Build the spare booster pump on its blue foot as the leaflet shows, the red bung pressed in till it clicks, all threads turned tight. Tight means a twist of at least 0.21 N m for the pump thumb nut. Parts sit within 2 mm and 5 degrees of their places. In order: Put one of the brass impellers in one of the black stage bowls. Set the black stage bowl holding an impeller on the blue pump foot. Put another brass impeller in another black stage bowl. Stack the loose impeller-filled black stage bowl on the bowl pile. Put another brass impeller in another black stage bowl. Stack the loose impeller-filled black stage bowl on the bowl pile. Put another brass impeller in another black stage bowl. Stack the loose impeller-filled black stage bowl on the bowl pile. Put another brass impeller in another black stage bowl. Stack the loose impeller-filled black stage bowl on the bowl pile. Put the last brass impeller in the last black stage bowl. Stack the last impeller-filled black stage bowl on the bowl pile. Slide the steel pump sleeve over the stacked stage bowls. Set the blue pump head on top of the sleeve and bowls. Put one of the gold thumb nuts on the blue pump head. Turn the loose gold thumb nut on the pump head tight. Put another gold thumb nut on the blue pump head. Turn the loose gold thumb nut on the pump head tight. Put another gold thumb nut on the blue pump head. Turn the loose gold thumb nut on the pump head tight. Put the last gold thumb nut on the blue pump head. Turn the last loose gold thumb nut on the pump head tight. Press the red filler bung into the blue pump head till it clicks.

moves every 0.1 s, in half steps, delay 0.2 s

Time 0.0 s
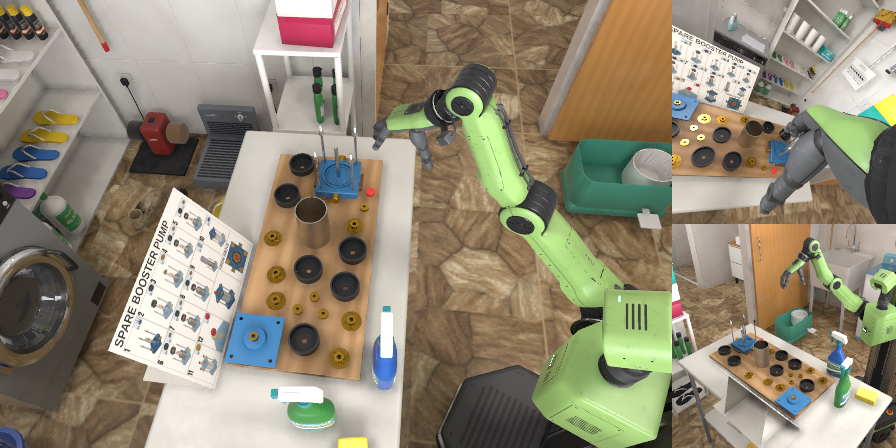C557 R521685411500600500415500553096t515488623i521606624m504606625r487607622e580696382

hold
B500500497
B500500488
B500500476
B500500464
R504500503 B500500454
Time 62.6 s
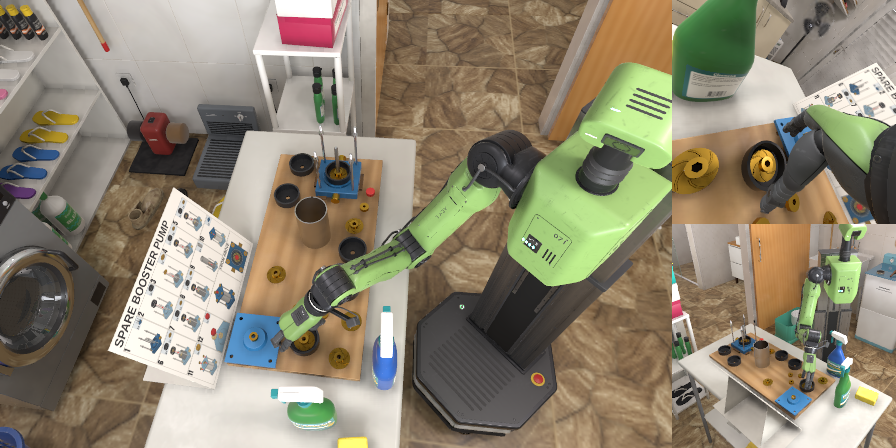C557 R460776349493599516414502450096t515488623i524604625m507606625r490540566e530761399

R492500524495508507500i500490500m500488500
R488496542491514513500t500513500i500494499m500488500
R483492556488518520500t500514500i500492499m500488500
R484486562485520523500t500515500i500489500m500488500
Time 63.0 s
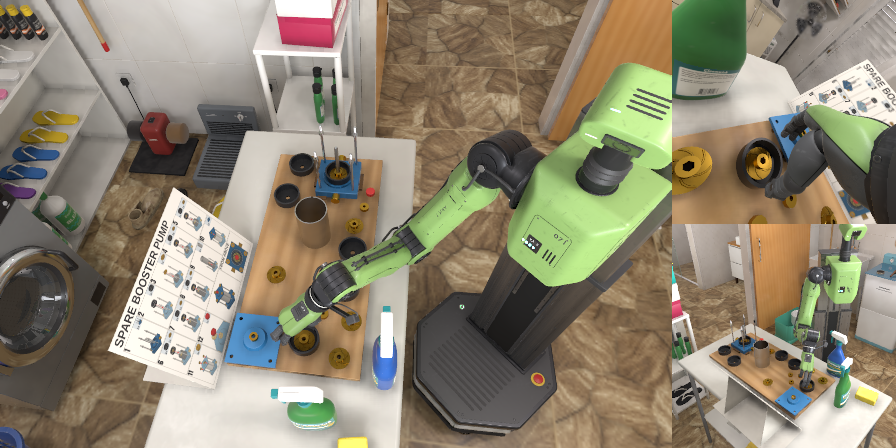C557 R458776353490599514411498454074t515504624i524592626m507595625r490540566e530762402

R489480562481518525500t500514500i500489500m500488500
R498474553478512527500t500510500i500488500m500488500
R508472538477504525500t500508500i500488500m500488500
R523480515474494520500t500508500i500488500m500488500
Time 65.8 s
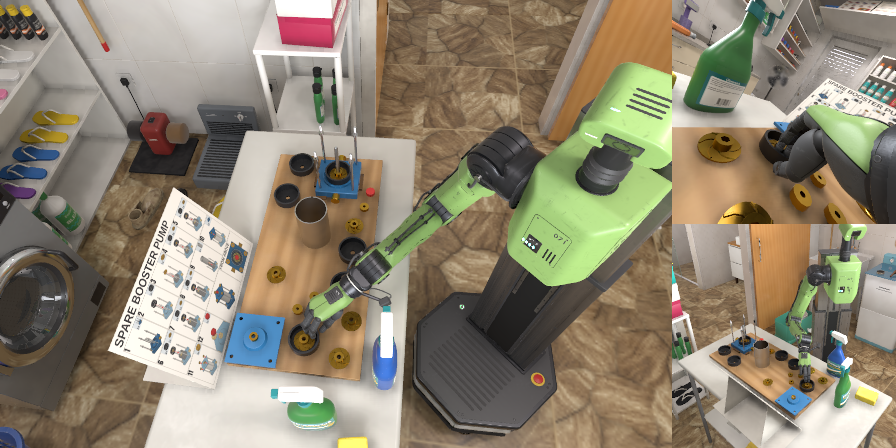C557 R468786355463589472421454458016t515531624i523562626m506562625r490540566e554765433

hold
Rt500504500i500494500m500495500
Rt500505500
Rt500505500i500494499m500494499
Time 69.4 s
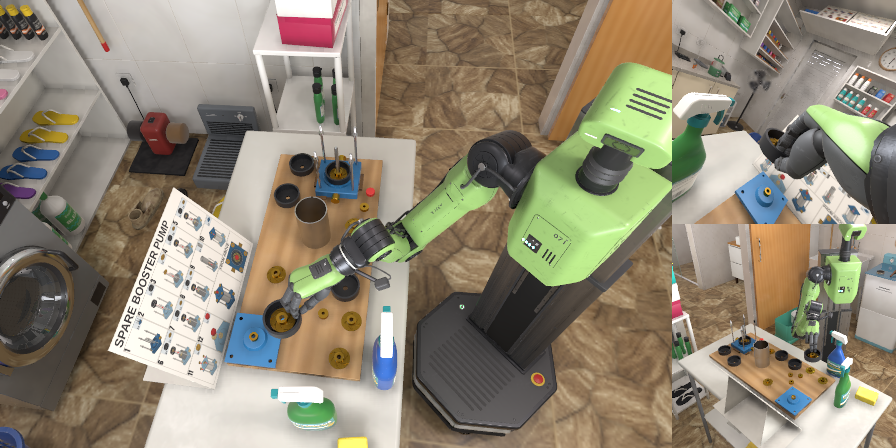C557 R464730346460589477417454469002t515538624i523554625m507555625r490543556e525759402

B500500491
B500500480
B500500469
B500500460
R501498502 B500500451
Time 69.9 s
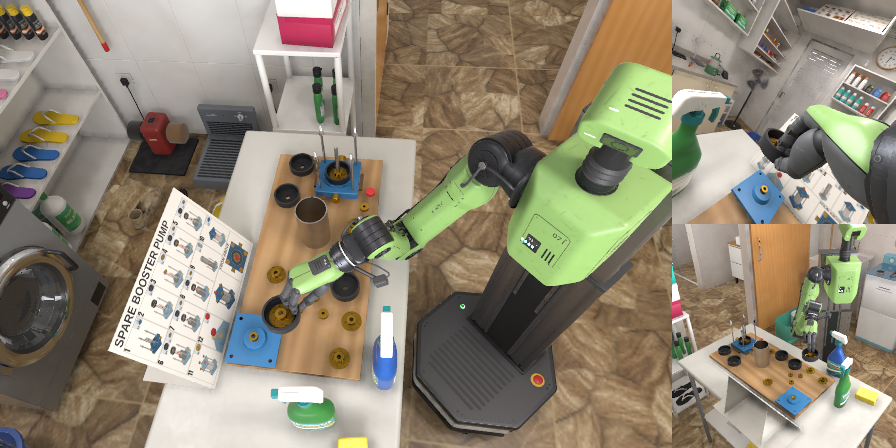C557 R463730352459589478416454472002t515538624i523554625m507555625r490543556e526759407

R501498502 B500500443
B500500436
R501500502498500501500 B500500431
R501500502 B500500426
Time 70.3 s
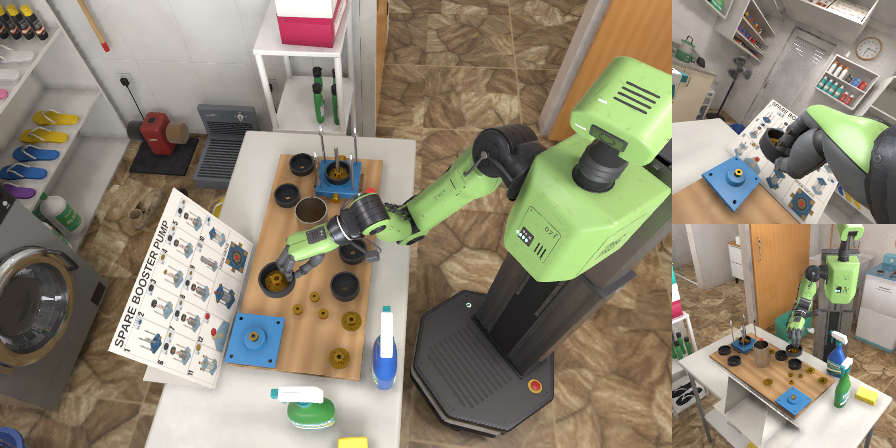C557 R460730371456589484413454483002t515538624i523554625m507555625r490543556e529758416

R501498502500500500500 B500500422
B500500419
Rt502511497i499495499m499494497 B500500418
B500500419
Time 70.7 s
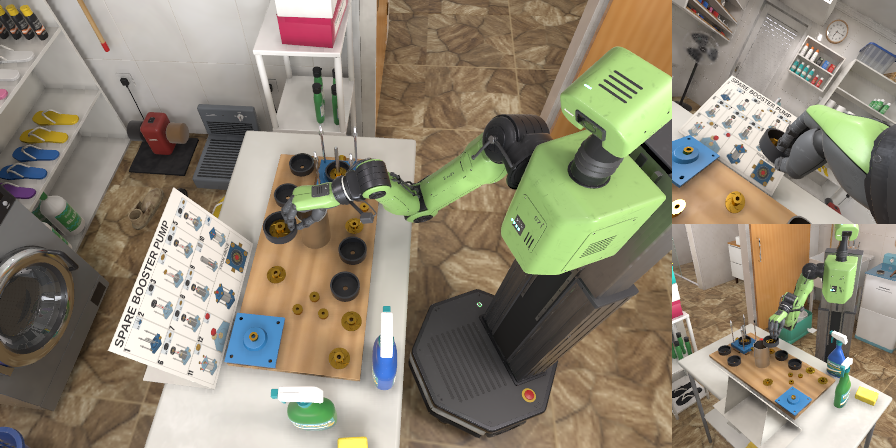C557 R461730404454588494411454503002t515538624i523554625m507555625r490543556e539759433

B500500421
B500500424
B500500429
B500500434
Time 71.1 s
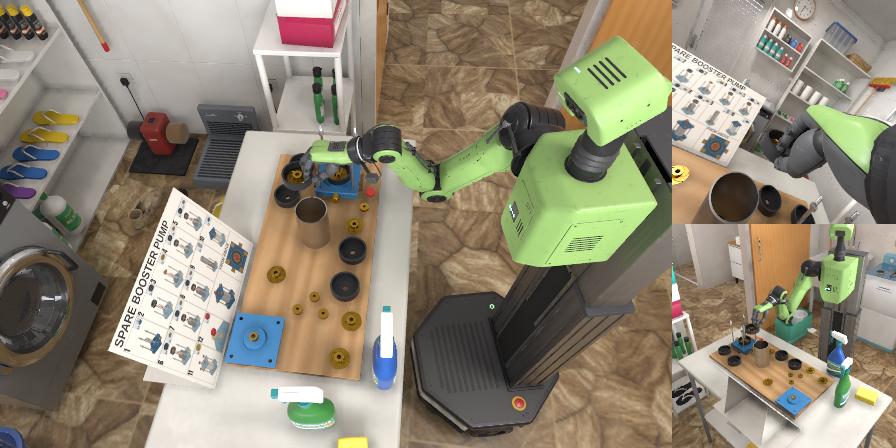C557 R472730443454589506415454527002t516538624i523554626m506554625r490543556e556759452

B500500441
B500500449
B500500458
B500500467
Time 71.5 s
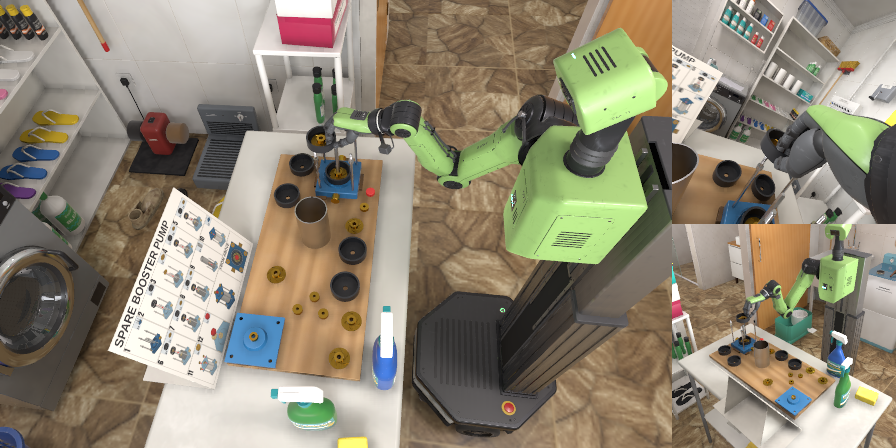C557 R484730466456589514421454541002t516538624i523554626m506554625r490543556e567759459

R499498498 B500500477
B500500487
R499500498t500511496i499494497m499495498
R499500498
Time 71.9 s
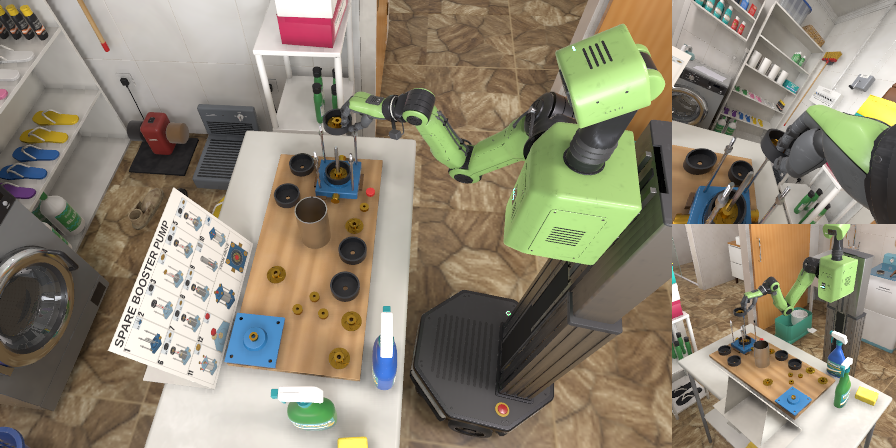C557 R493730478457589519426454549002t516538624i523554626m506554624r490543556e575759463

hold
hold
hold
hold
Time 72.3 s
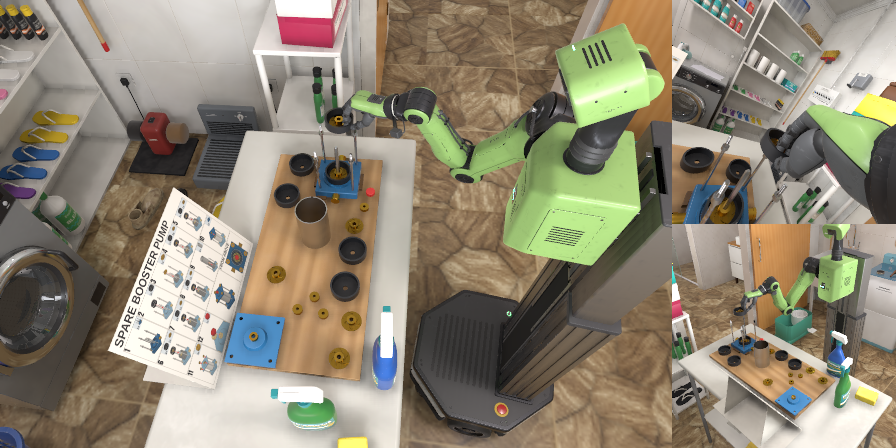C557 R494730479458589519426454549002t515538624i523554625m506554625r490543556e575759463

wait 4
R497510495500498500500
R493522490500496500500
R490536485500492500500
R488544481501490502500
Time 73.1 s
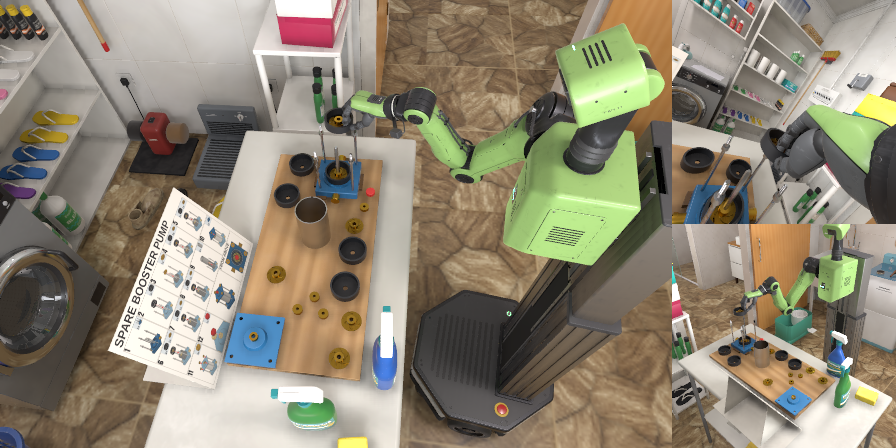C557 R493732478457589518425454549002t515538624i523554625m506554625r490543556e576760461

R492544484501492502500
R495536487500494500500
R497524490500496500500
R497512495
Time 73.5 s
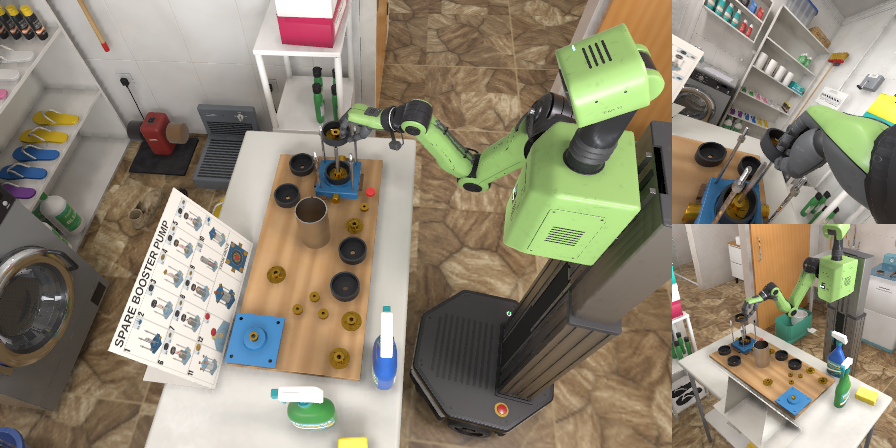C557 R491740475456588516423454544002t515538624i523554625m506554625r490543556e581763457

R498504496
Rt499510496i499494498
R499500498500500500500
hold
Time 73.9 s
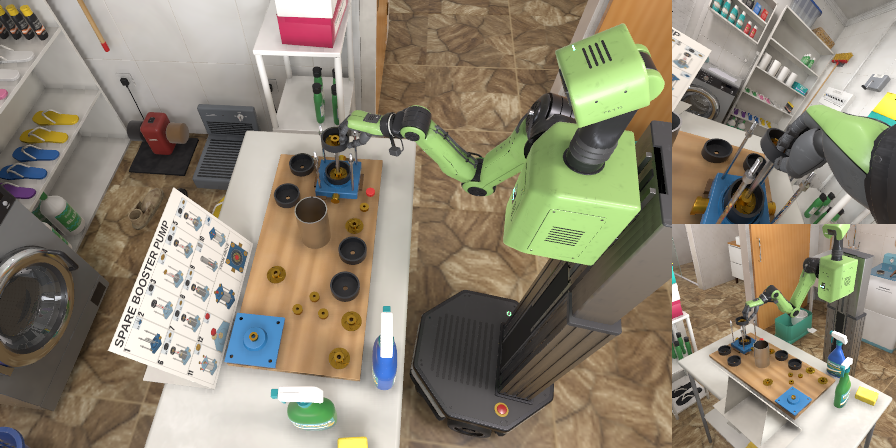C557 R491743474456589515422454543002t515538624i523554625m506554625r490543556e583764455

R500498500
hold
hold
hold
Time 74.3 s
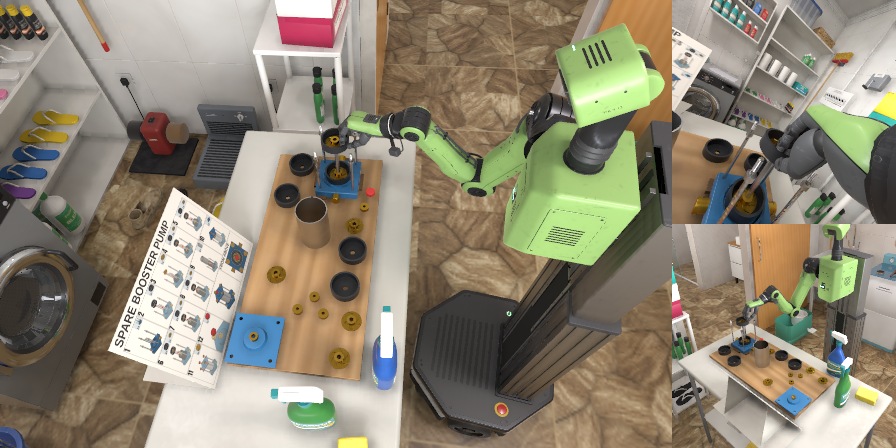C557 R491743474456589515422454543002t514537624i523553625m506554625r490543556e583764455

hold
R502498499
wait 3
R502506499502500499500
R502514499501498497500
R502518499501498497500
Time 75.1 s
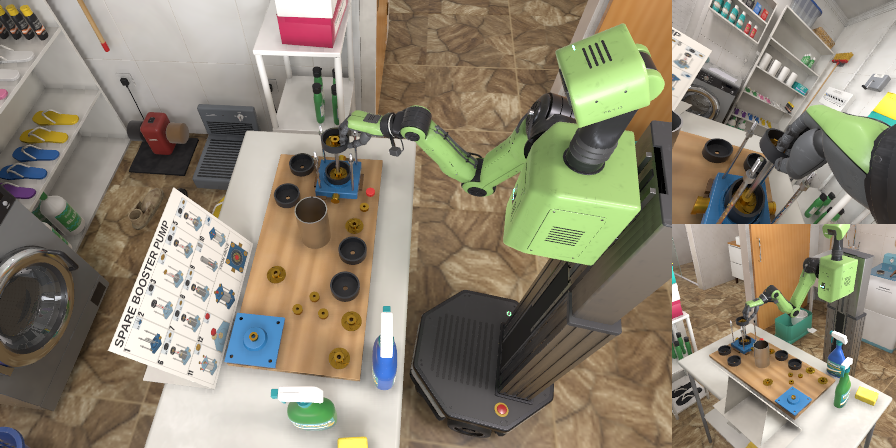C557 R491743474456589515422454543002t514537624i523553625m506554625r490543556e583764455

R502516499
R502514499
R500512500
R500512500
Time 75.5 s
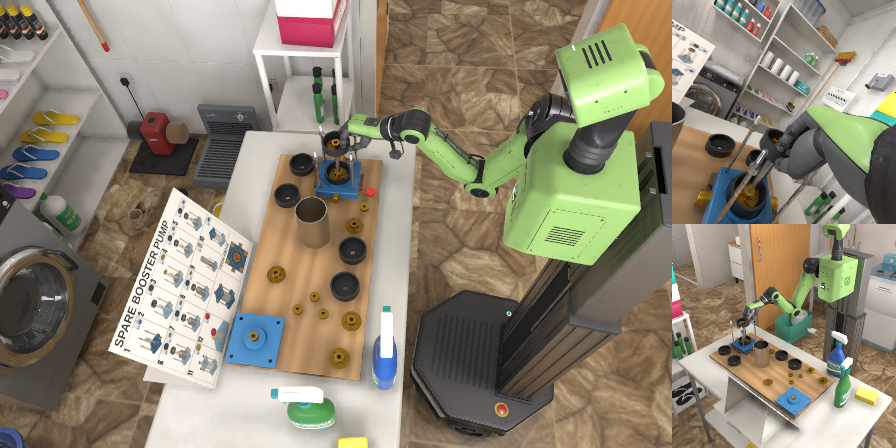C557 R491747474457589515421455542002t514537624i523553625m506554625r490543556e585765454

R500510500
hold
Rt501510497i499495499m500494497
hold
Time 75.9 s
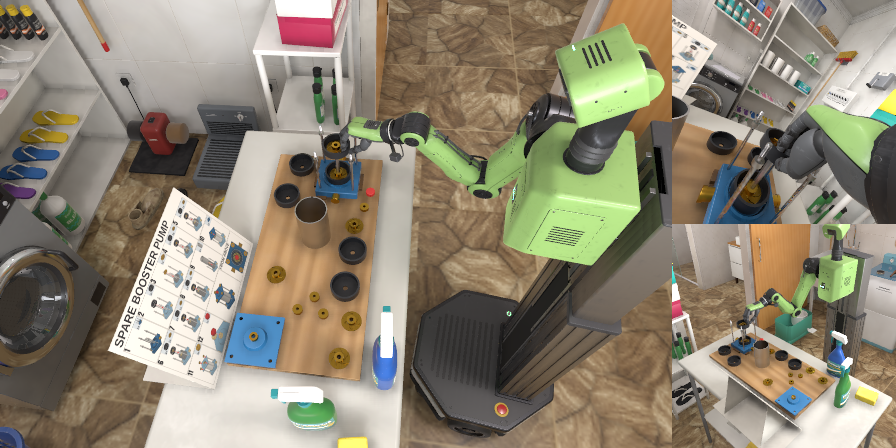C557 R491749474457589515421455542002t514537624i523553625m506554625r490543556e587766454

hold
R500514500502498499500
R500532500
R503544501500498500500
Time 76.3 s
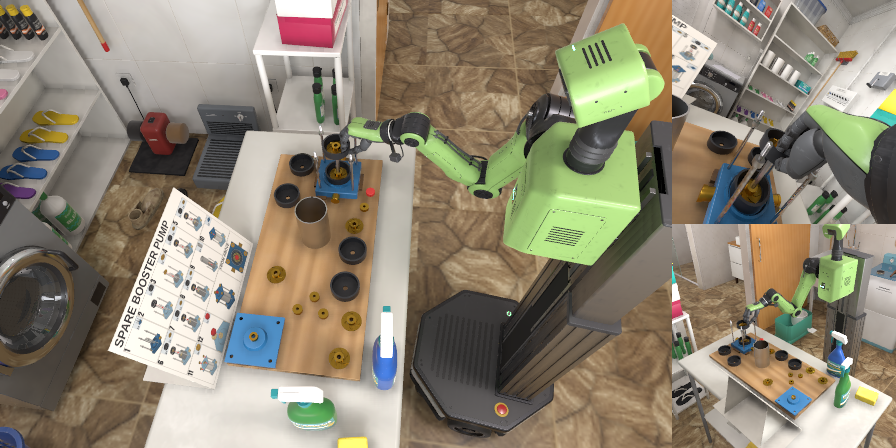C557 R491749474457589515421455542002t515537624i523553626m506554625r490543556e587766454

R503550501
R500554500500498500500
R500554500499498498500
R500550500499498498500
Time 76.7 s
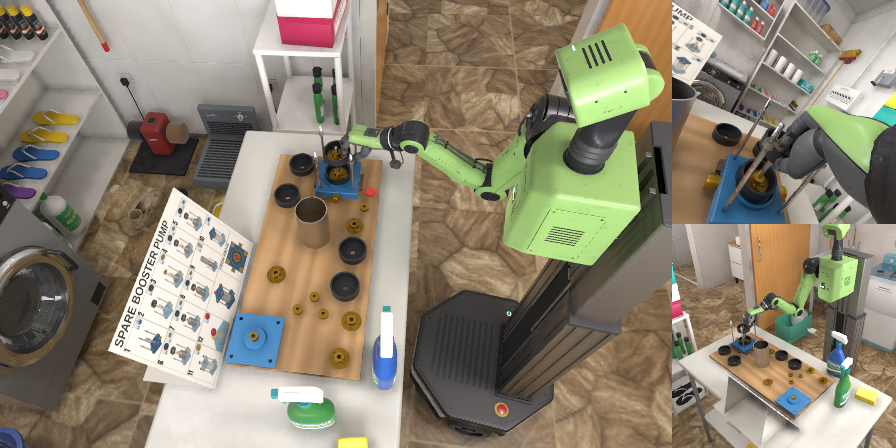C557 R491758474458589515420455540002t515537624i523553626m506554625r490543556e593767452

R500546500500498500500
R501536502
R501524502
R502514499
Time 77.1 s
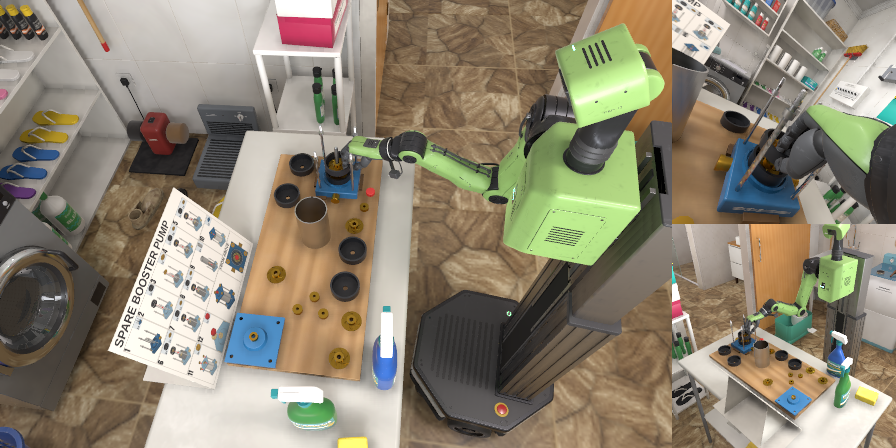C557 R491769474458590513419457539002t515537624i523553626m506554625r490543556e598768450

R501508497
hold
R500500500500500500500
hold
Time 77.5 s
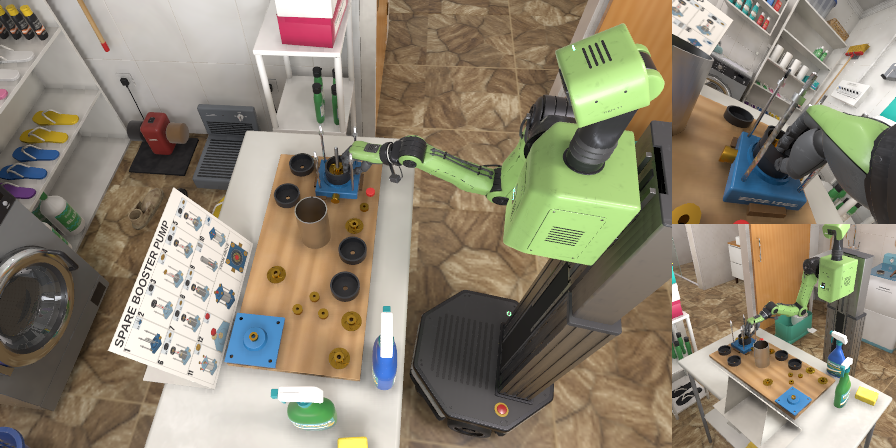C557 R491773474458590513419456539002t515537624i523553626m506554625r490543556e599768449

hold
Rt500505499i500497499m500497499
Rt499500500i500499500m500499500
Rt500499500i500502500m500502500
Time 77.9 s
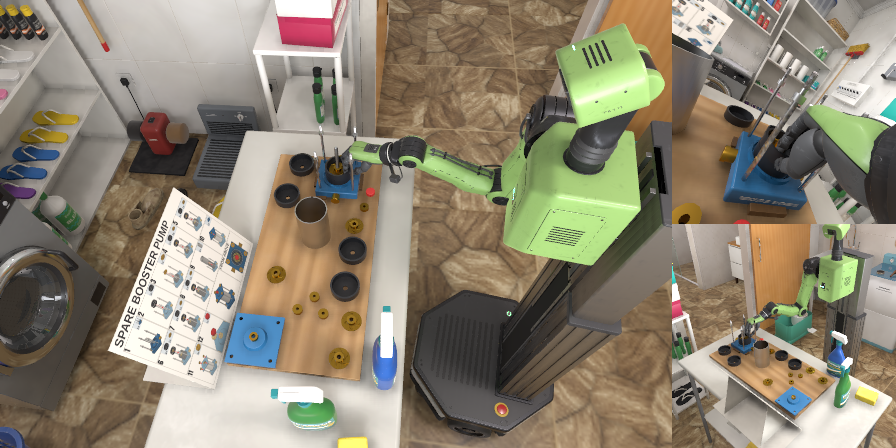C557 R491773474458590513419457539002t515537624i523553626m506554625r490543556e599768449

Rt500497500i500503500m500503500
Rt500496500i500504500m500504500
Rm500503500
Rt500499500i500505500m500503500r500499503
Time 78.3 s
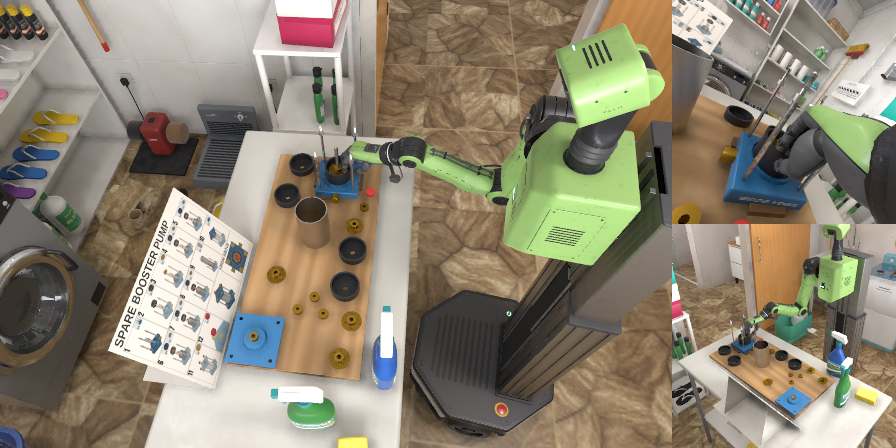C557 R491773474458590513419457539007t515534624i523556626m506557625r490543556e599768449

Rr500498506
Rr500497507
Rm500501500r500499506
Rr500500504
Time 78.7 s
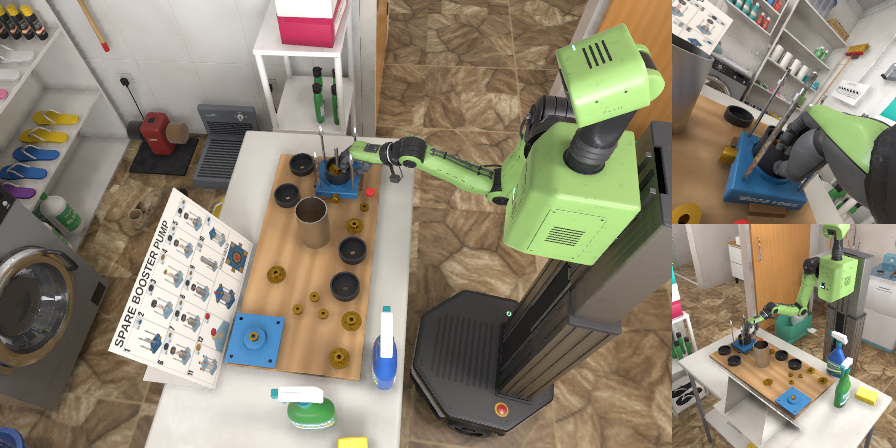C557 R491773474458590513419456539013t514533624i523561626m506560625r490541560e599768449

Rr500500503
hold
hold
R504484498
R511470495
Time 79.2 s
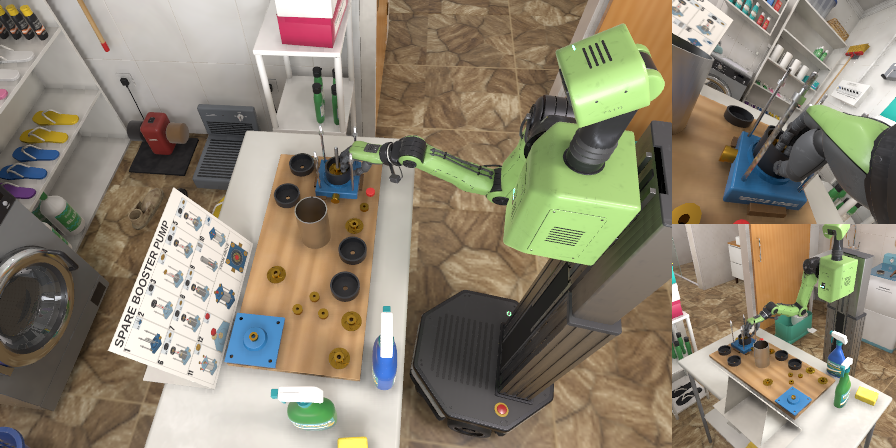C557 R491773474458590513419456539013t515533624i523561626m506561625r490540566e599768449

R530470485
R553478476500498500500
R572478466500496500500
R579478462500496500500
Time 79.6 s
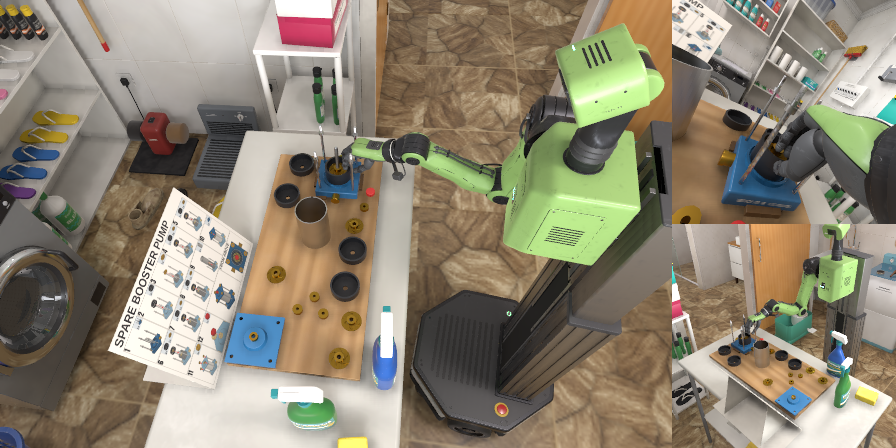C557 R494769473458590513419456539013t515533624i523561626m506561625r490540566e601768450

R569482467500496500500
R550486475
R529494483499498498500
R513498491
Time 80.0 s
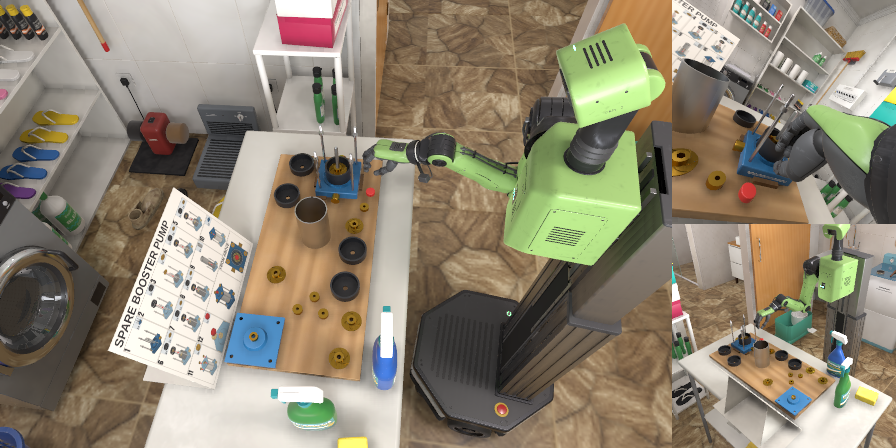C557 R510764466457590512418456536013t515533624i523561626m506561625r490540566e615767450

hold
hold
hold
hold
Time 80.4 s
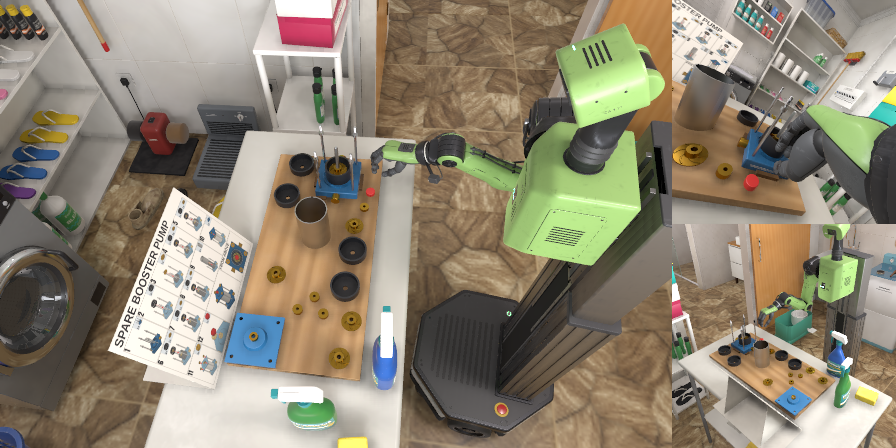C557 R514763464458590512417456536013t515533624i523561626m506561625r490540566e619767450

hold
Rt500495501i500506501m500497498
Rt500482503i498521503m499486485
Rt500467502i497535501m499481466
Rt501463498i494536497m500487457
Rt501472496i495524495m501497466
Ri495511496
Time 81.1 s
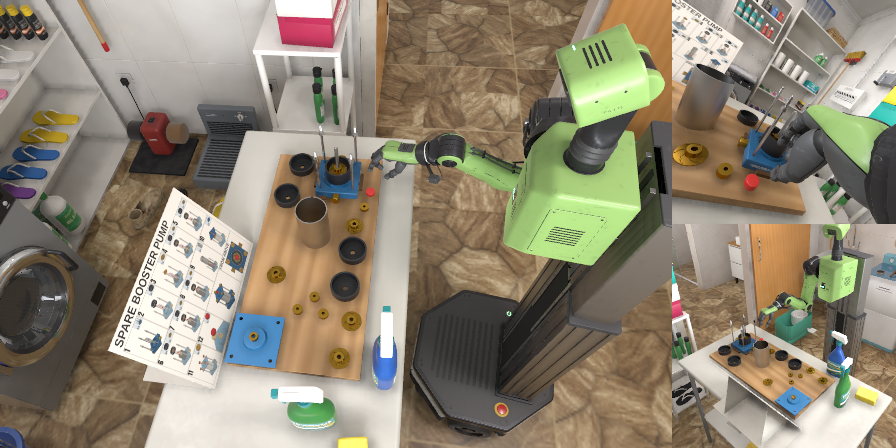C557 R514763464458590512417457536033t514516627i522582629m505547609r490540566e619767450

hold
Rm500500498
hold
R504502500t500503501i500497500
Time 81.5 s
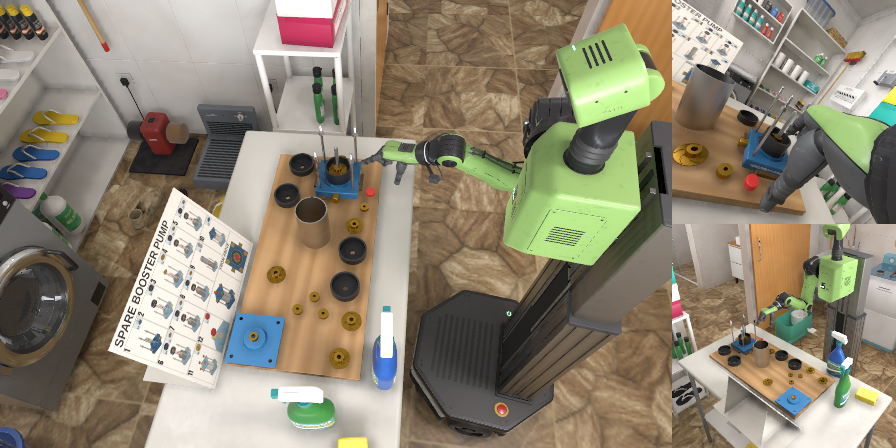C557 R514763464458590512417457536069t515489623i516601625m506544575r490540566e619767450

R518510500499500494500t500511501i500489500
R531520500498502487500
R527532495496504479500t500512500
R514538488493504472500t499511500i499492499
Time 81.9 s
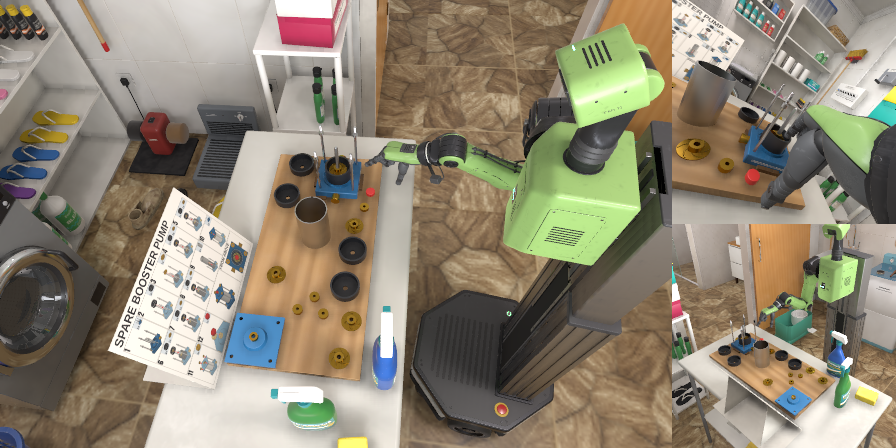C557 R517765464461591512416459536058t515495625i516593627m506543574r490540566e620766450

R488536472490500467500t499512500i499488500
R464526455487494466500t500512500i500487500
R447514439486484471500t500511500i500488500
R440506434486478476500t500510500i500495500
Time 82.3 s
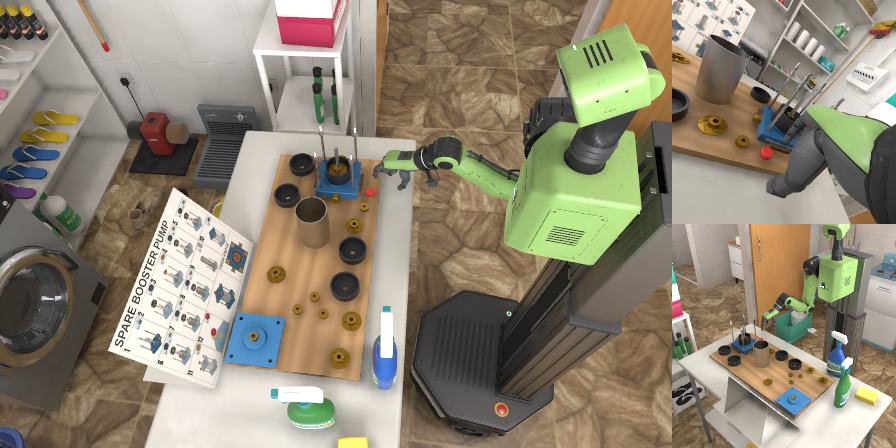C557 R518773460480598507410479539038t515509625i515581625m506543574r490540566e615769444

R434504441486480482500t500509500i500495500
R433508456489484488500t501500500i500496500
R444516479495490494500t501504499i501490499m500500498r500501498
R462520497t500501500i500499500m500501500r500501500
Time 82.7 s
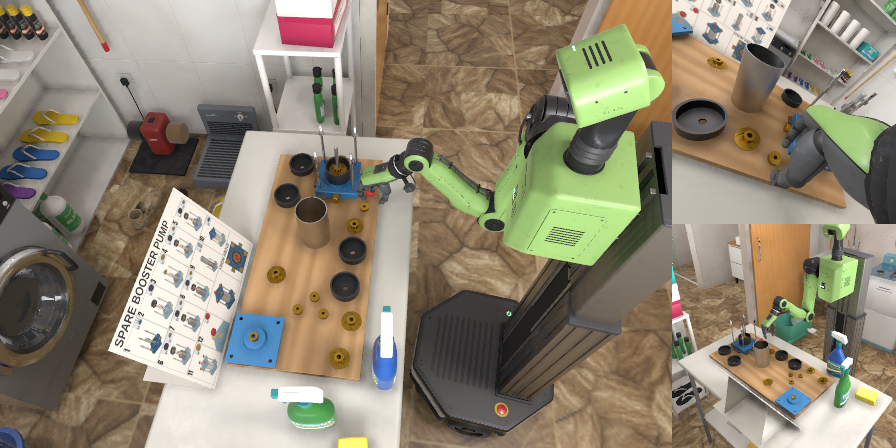C557 R506774447496600495404498527022t515521625i515573625m506543574r490540566e590770430

R481512503t500507499i500496499m500500499r500500499
R494502501t499501500i499503500m500500501r500499501
Rm500500501
Rr500500501
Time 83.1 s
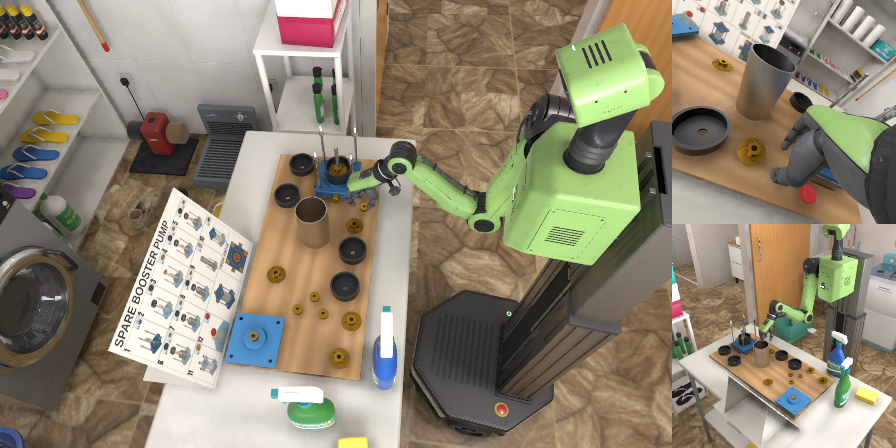C557 R499777445498600493403500524016t515524624i515568625m506543573r490540565e582768428

Rt500499500
R500500500 B500500510
B500500524
B500500533
B500500528
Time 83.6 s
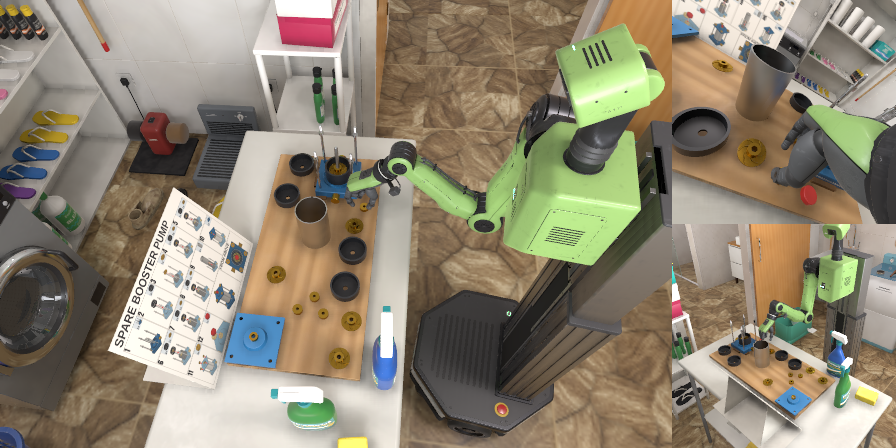C557 R498777444498600493403500523019t515523624i515570625m506544574r490540566e582768428

hold
hold
hold
hold
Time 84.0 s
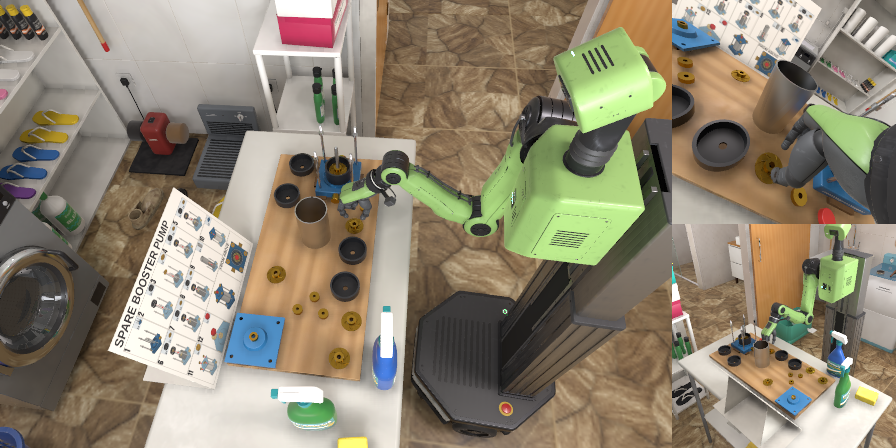C557 R494778436499600493401500516019t515523624i515570625m506544574r490540566e579768425

hold
hold
hold
hold
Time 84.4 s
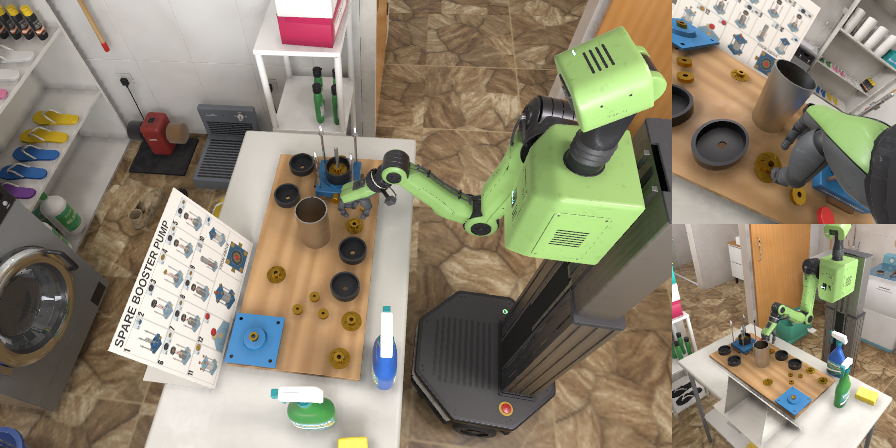C557 R494777436499600493401500516019t515523624i515570625m506544574r490540566e579768426

R500500500
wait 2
R500510500
R499528498
R499540498
R499542498500502500500
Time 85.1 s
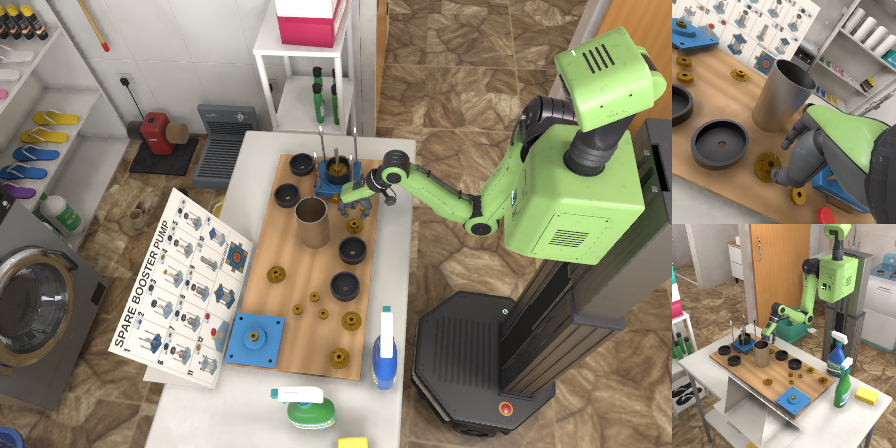C557 R494778436499600493401500516019t515523624i515570625m506544574r490540566e580768426

R500532500
R500518500
R500508500500500500500
hold
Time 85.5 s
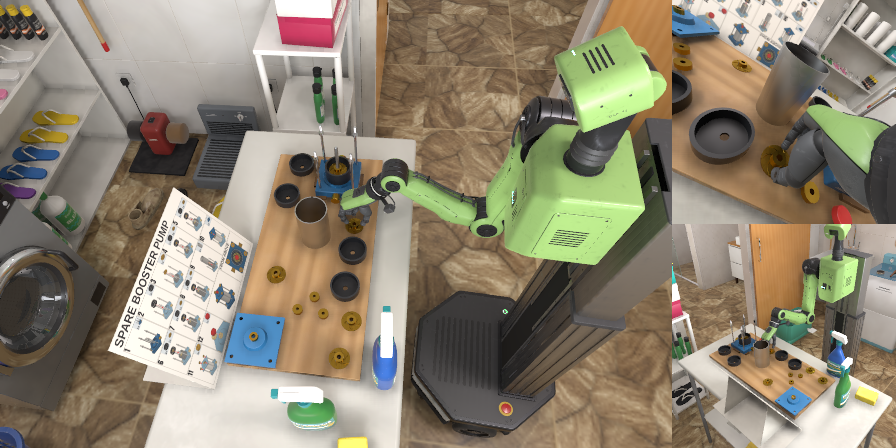C557 R494786436499600493401500517019t515523624i515570625m506544574r490540566e583769425

hold
Rt500504500i500496500
Rt500505500i500495500
Rm500500499r500500499
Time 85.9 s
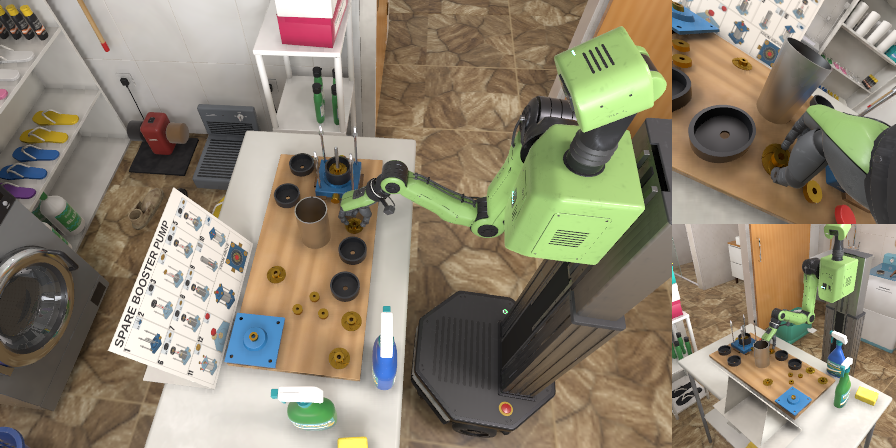C557 R494787436499600493401500517019t515523624i515570625m506544574r490540566e584769425

Rm500500501r500499500
Rt500503500i500496500r500500501
Rt500503500m500500501r500500501
Rt500504500i500496500
Rt500504500i500501500
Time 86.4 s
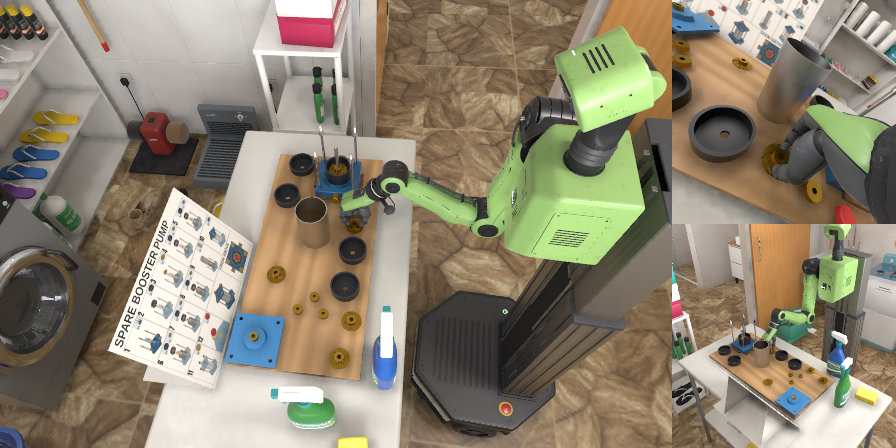C557 R494787436499600493401500517012t515528624i515566625m506543574r490540566e584769425

Rt500502499i500497499m500500499r500500499
Rt501506498i501492498m500500497r500500497
Rt501509498i502488497
Rt501509498m500500497r500500497
Rt501510497m500500497r500500497
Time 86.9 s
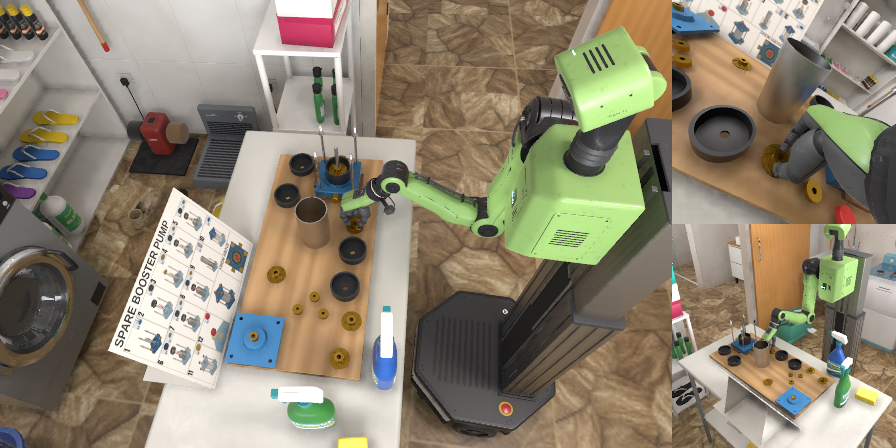C557 R494787436499600493401500517008t515530624i515563625m506544572r490540564e584769425

Rt501510497m500500497r500500497
Rm500500497r500500497
Rm500500497r500500497
hold
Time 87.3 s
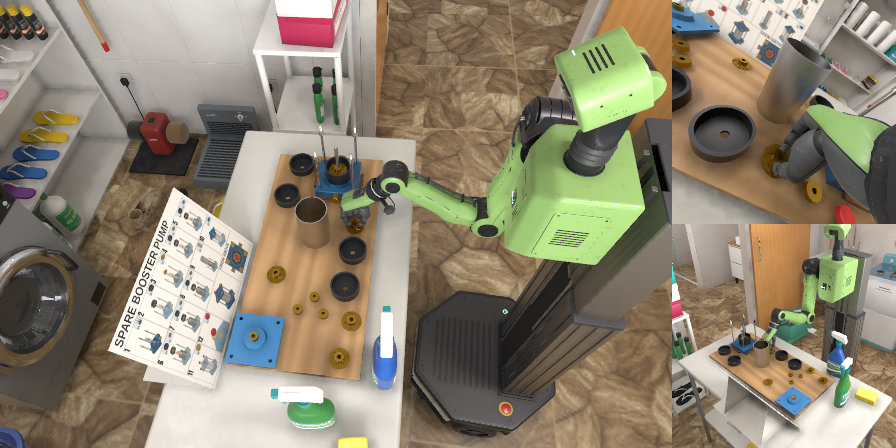C557 R494787436499600493401500517007t515531624i516562625m506544569r490540561e584769425

Rm500500497r500501497
hold
R499500498m500500497
Rr500501499
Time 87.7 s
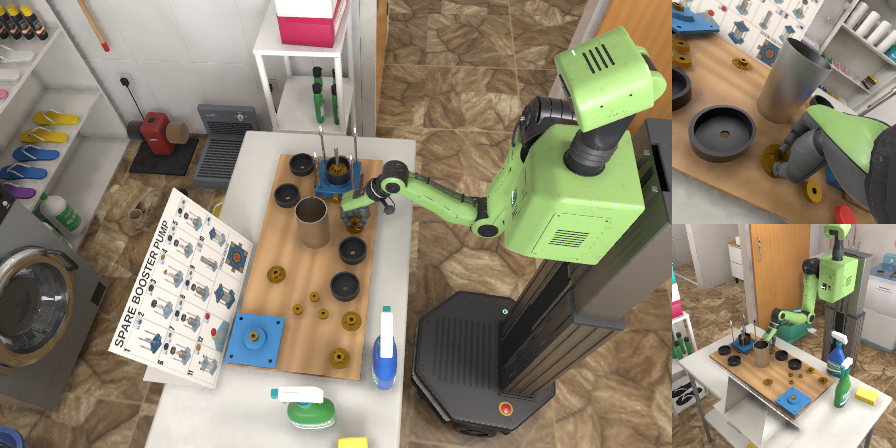C557 R494787436499600493401500517008t515531624i516562625m507544565r490541557e584769425

hold
Rm500501499r500501499
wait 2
R500490500
R501476502
R510464515500506500500
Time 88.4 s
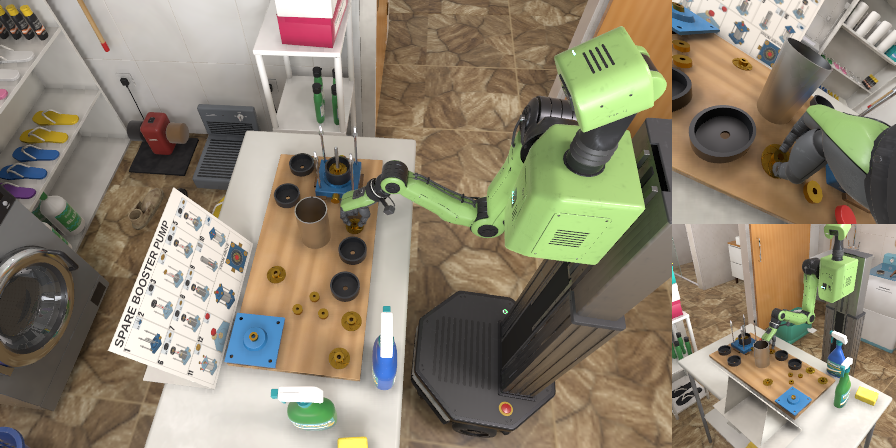C557 R494787436499600493401500517008t515531624i516562625m507545563r490542556e584769425

R526462534499516498500
R541462546499524498500
R550466555499528498500
R552468554500528500500
